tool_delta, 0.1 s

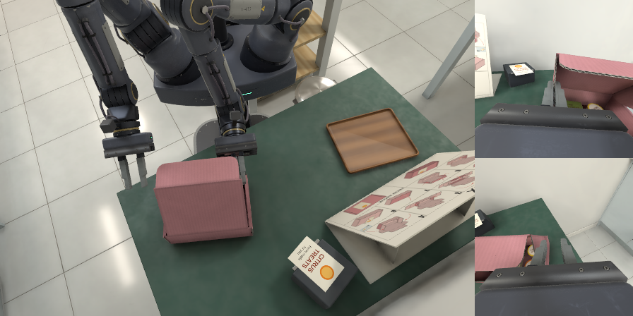R -310 689 317, 11 56 -82, -99 1 -13, 28. L -52 741 341, 13 11 -99, -99 -3 -13, 2. Base. Camera 886, -7 87 48, 100 8 0

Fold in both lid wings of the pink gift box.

R513499518501474502500 L497499500500503500498 B500500500
